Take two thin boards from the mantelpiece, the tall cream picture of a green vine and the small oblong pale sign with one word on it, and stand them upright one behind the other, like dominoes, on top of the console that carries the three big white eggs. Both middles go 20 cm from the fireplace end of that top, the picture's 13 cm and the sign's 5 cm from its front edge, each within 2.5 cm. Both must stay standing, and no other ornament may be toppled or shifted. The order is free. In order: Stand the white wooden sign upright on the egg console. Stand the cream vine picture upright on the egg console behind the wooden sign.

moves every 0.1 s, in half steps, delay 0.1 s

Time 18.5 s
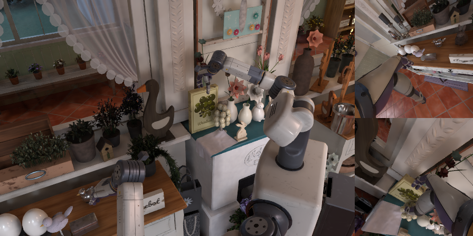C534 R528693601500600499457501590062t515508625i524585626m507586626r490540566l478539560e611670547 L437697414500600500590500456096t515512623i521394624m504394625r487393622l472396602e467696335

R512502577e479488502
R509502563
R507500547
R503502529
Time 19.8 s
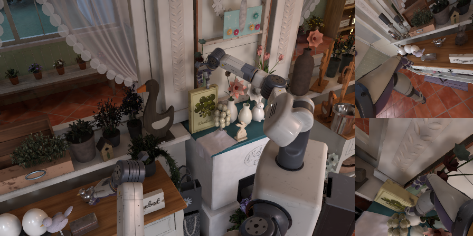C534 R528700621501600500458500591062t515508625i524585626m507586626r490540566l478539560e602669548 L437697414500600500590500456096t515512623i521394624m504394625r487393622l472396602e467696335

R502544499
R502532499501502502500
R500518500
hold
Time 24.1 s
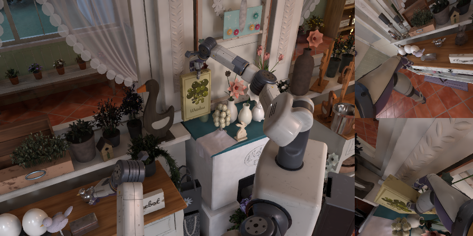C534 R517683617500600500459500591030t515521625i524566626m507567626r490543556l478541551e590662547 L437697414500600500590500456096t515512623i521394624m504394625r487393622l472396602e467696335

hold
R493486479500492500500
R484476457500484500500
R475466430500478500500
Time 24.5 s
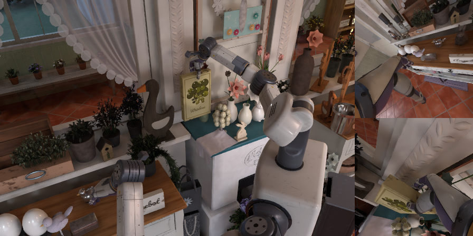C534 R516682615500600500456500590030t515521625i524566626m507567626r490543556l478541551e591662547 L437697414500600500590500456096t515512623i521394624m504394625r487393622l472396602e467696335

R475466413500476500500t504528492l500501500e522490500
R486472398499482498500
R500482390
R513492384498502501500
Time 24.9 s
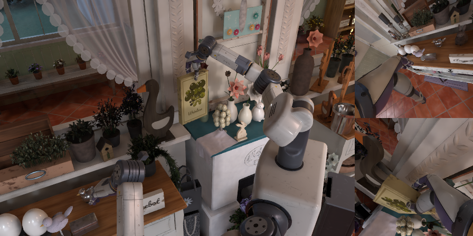C534 R512677600500600501445500583030t516521625i524566626m507566626r490543556l478542551e595661547 L437697414500600500590500456096t515512623i521394624m504394625r487393622l472396602e467696335

R523500382498508501500
R528502385498512501500
R525504383497512499500
R516504383497512499500
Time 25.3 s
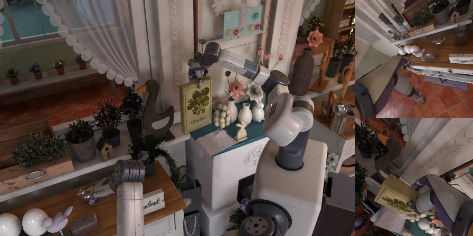C534 R517677574500600501449499586030t516521625i524566626m507566626r490543556l478542551e605664547 L437697414500600500590500456096t515512623i521394624m504394625r487393622l472396602e467696335

R506506383497510499500
R490510383499510498500t501528492e478484500
R477514386499510498500e459474500
R456516393497508499500
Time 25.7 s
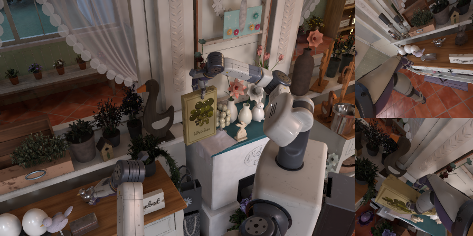C534 R518678553500600501454500589030t516521625i524566626m507566626r490543556l478542551e604663547 L437697414500600500590500456096t515512623i521394624m504394625r487393622l472396602e467696335

R437516401498506501500
R423520413
R412522424500504500500
R404522436e396462474
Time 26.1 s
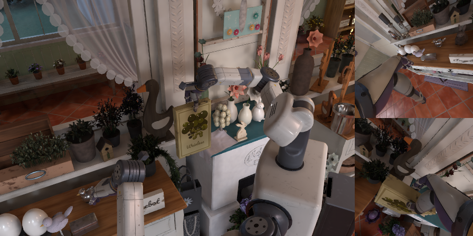C534 R504683532500600500458500591030t515521625i524566626m507566626r490543556l478542551e584657545 L437697414500600500590500456096t515512623i521394624m504394625r487393622l472396602e467696335

R398522443e399462466
R397518450e402474463
R395520450e396492459
R395520450e401496454
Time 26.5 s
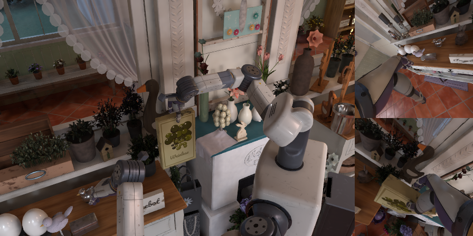C534 R487687521501600500459500591030t515521625i524566626m507566626r490543556l478542551e568652540 L437697414500600500590500456096t515512623i521394624m504394625r487393622l472396602e467696335

R395524450e405498448
R396522452
R398522452
R400532453
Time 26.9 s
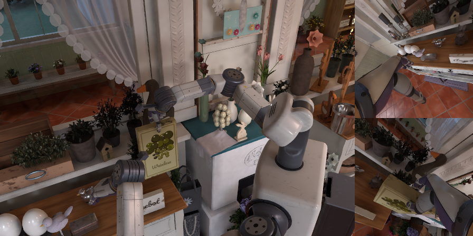C534 R465692512501600500459500591030t515521625i524566626m507566626r490543556l478542551e548652530 L437697414500600500590500456096t515512623i521394624m504394625r487393622l472396602e467696335

R405546455
R417562463
R434574471
R453580481
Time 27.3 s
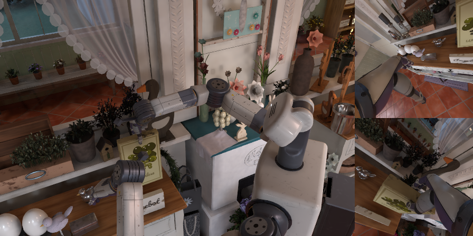C534 R444703501501600500459500591030t515521625i524566626m507566626r490543556l478542551e529658514 L437697414500600500590500456096t515512623i521394624m504394625r487393622l472396602e467696335

R471582488e473556481
R487574495
R495568498
R498554501
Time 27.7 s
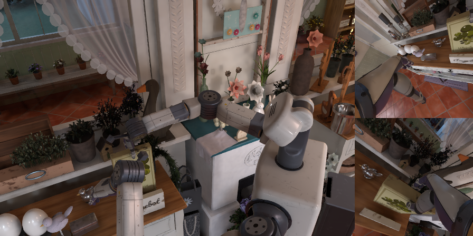C534 R439718499501600500459500591030t515521625i524566626m507566626r490543556l478542551e525666511 L437697414500600500590500456096t515512623i521394624m504394625r487393622l472396602e467695335

R500542500
R502530499
R502522499
hold
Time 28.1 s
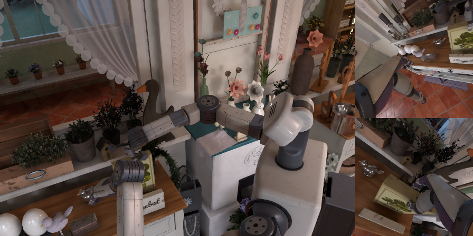C534 R438728499500600500459500591030t515521625i524566626m507566626r490543556l478542551e525671511 L437697414500600500590500456096t515512623i521394624m504394625r487393622l472396602e467695334

R502504499
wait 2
R500506500t501514497i499494498m499493497
Rt501500500i500500501m500499500
Rt500498500i500502500m500502500
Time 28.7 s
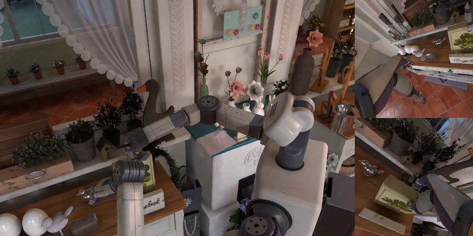C534 R439729499500600500459500591031t515521625i524566626m507566626r490543556l478542551e525672511 L437697414500600500590500456096t515512623i521394624m504394625r487393622l472396602e467695334

Rt500496500i500504500m500504500
Rt500492499i500512499m500512499r500499502l500499501
Rt500485499i500519499m500519499r500497504l500500503
Rt500491500i500514500m500514500r500499505l500499503
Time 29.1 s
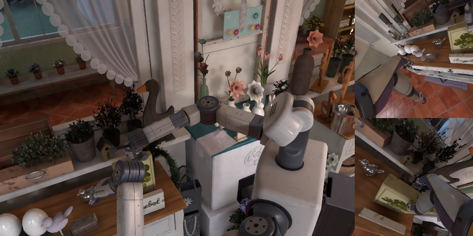C534 R439730499500600500459500591046t515514624i524575626m507575625r490542557l478541552e525672511 L437697414500600500590500456096t515512623i521394624m504394625r487393622l472396602e467695334

Rt500496500r500499503l501498506
Rt500501500m499501500r500501504
Rt500502500l500500503
R498490501r500500503l500500502
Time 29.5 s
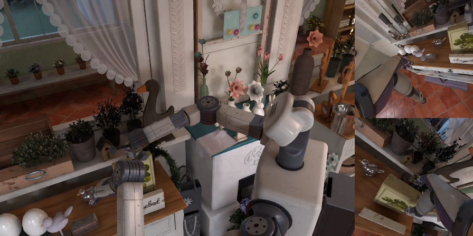C534 R439730499500600500459500591064t515507624i524586626m507586625r490541561l478539557e525672511 L437697414500600500590500456096t515512623i521394624m504394625r487393622l472396602e467695334

R500470500
R500446500r500500502
R502424499r500499501
R516414496r500499501l501500501
